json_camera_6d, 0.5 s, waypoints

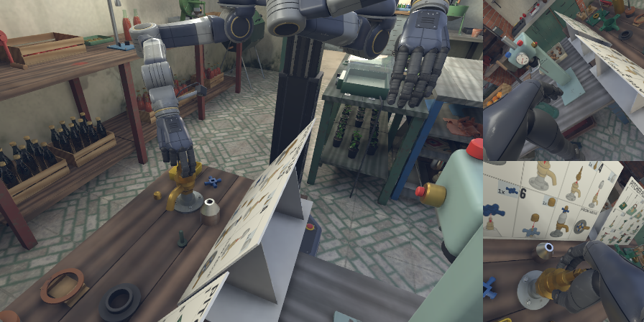R -151 17 719, -4 82 56, 45 52 -73, 31, tips 14 24 124, 25 70 125, 6 69 124, -9 41 57, -21 40 52. L 301 -141 534, -3 83 56, 41 -50 76, 96, tips 15 12 123, 21 -106 124, 4 -106 125, -13 -107 122, -28 -104 102. Base. Camera 546, 4 -83 -56
{"right": {"position": [-0.151, 0.017, 0.719], "rotation": [0.891, -0.223, 0.395, 0.452, 0.519, -0.725], "gripper": 0.031, "thumb": [0.014, 0.024, 0.124], "index": [0.025, 0.070, 0.125], "middle": [0.006, 0.069, 0.124], "ring": [-0.009, 0.041, 0.057], "little": [-0.021, 0.040, 0.052]}, "left": {"position": [0.301, -0.141, 0.534], "rotation": [-0.913, -0.254, 0.320, 0.407, -0.501, 0.764], "gripper": 0.096, "thumb": [0.015, 0.012, 0.123], "index": [0.021, -0.106, 0.124], "middle": [0.004, -0.106, 0.125], "ring": [-0.013, -0.107, 0.122], "little": [-0.028, -0.104, 0.102]}, "base": [0.000, 0.000, 0.000]}

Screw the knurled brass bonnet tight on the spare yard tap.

{"right": {"position": [-0.151, 0.018, 0.719], "rotation": [0.966, 0.171, -0.194, -0.257, 0.538, -0.803], "gripper": 0.016, "thumb": [0.020, 0.063, 0.108], "index": [0.022, 0.050, 0.119], "middle": [0.005, 0.053, 0.118], "ring": [-0.010, 0.041, 0.056], "little": [-0.021, 0.041, 0.052]}, "left": {"position": [0.301, -0.140, 0.533], "rotation": [-0.913, -0.254, 0.320, 0.407, -0.501, 0.763], "gripper": 0.096, "thumb": [0.015, 0.012, 0.123], "index": [0.021, -0.106, 0.124], "middle": [0.004, -0.106, 0.125], "ring": [-0.013, -0.107, 0.122], "little": [-0.028, -0.104, 0.102]}, "base": [0.000, 0.000, 0.000]}
